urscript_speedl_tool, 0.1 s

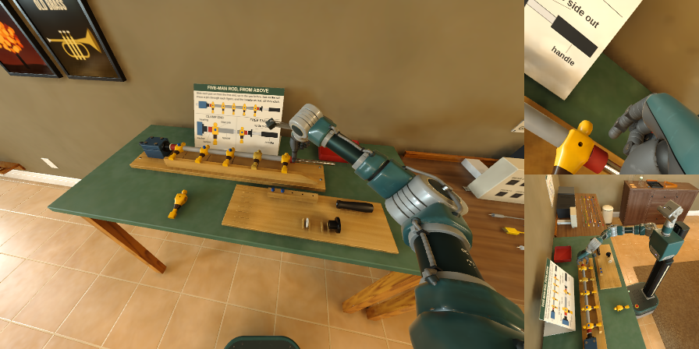R 124 432 553, 0 100 -1, 18 1 98, 30, tips 15 16 124, 15 78 125, 6 44 74, -10 40 66, -21 39 59. Base. Head 0 44. Camera 529, -1 70 71, 100 1 0

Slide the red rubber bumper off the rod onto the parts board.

speedl(in_tool([0.001, 0.006, -0.003, 0.00, 0.00, 0.00]), a=5)
rq_move(176)
set_thumb([0.000, 0.000, 0.000])
set_index([0.000, 0.000, 0.000])
set_middle([0.000, 0.000, 0.000])
set_ring([0.000, 0.000, 0.000])
set_little([0.000, 0.000, 0.000])
set_base([0.000, 0.000, 0.00])
set_head([0.00, 0.00])
